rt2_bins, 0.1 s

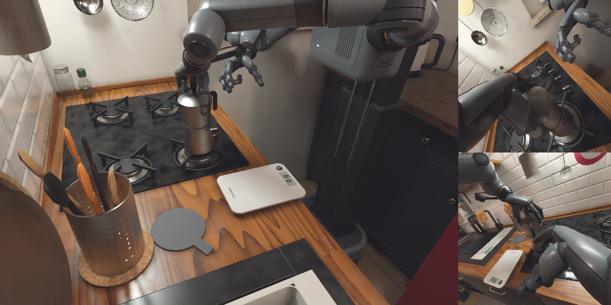R 441 -3 175, 0 84 -54, 100 1 2, 88, tips 17 -5 124, 28 99 124, 6 99 124, -13 41 66. L 625 80 185, -1 -1 -100, -10 99 -1, 78, tips 16 0 124, 28 -97 125, 6 -94 125, -14 -43 56. Camera 827 773 536, -32 -75 -58, -92 39 2

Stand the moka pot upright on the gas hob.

0 128 128 128 128 128 128 21 128 128 128 128 128 128 128 128 128 128 128 128 128 129 125 128 128 128 86 128 128 128 128 128 128 128 128 128 128 128 128
